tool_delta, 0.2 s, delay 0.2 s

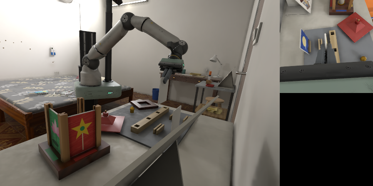R 117 102 663, -41 70 -59, -83 0 56, 3. Base. Camera 320, 2 25 97, 100 -7 0

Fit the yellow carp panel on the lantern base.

R576537548498500502497 B500500500
